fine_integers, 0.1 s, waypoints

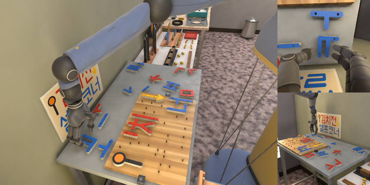R 969 113 55, 1 3 -100, 40 92 3, 55, tips 0 -39 177, 15 39 178, -15 38 178. Base. Camera 685 655 724, 4 -78 -62, -100 0 -5
96853,11348,5526,6428,30678,459,5513,0,-3934,17695,1517,3860,17835,-1517,3798,17793,0,0,0

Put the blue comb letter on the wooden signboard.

96908,11258,3758,6205,30718,522,5538,0,-3945,17691,1517,3873,17828,-1517,3861,17781,1,5,6
